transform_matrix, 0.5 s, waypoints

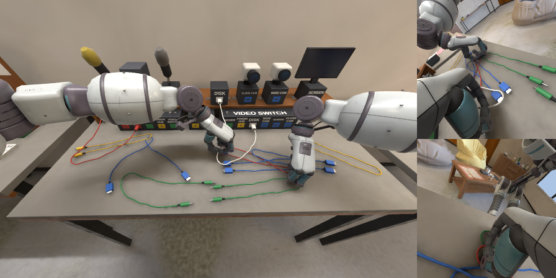R 522 -314 2, 0 0 -100, -96 29 0, 0, tips 25 49 133, 28 66 135, 9 53 85. L 619 -45 32, 1 0 -100, 19 98 0, 0, tips 26 -49 132, 28 -64 134, 9 -54 85. Base. Head 0 45. Camera 247 0 479, 71 0 -71, 0 -100 0
right matrix: -0.292 -0.957 0.001 0.522 -0.957 0.292 0.000 -0.314 -0.001 -0.001 -1.000 0.002; gripper: 0.000; thumb: 0.025 0.049 0.133; index: 0.028 0.066 0.135; middle: 0.009 0.053 0.085
left matrix: -0.981 0.193 0.007 0.619 0.193 0.981 -0.004 -0.045 -0.008 -0.002 -1.000 0.032; gripper: 0.000; thumb: 0.026 -0.049 0.132; index: 0.028 -0.064 0.134; middle: 0.009 -0.054 0.085
base: 0.000 0.000 0.000
head: 0.000 0.785

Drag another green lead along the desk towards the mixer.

right matrix: -0.296 -0.955 0.001 0.522 -0.955 0.296 0.002 -0.312 -0.002 0.000 -1.000 0.046; thumb: 0.027 0.069 0.122; index: 0.031 0.047 0.123; middle: 0.009 0.055 0.079
left matrix: -0.981 0.192 0.007 0.638 0.192 0.981 -0.004 -0.041 -0.007 -0.002 -1.000 0.117; gripper: 0.001; thumb: 0.028 -0.067 0.121; index: 0.032 -0.046 0.122; middle: 0.009 -0.055 0.079
head: 0.005 0.781
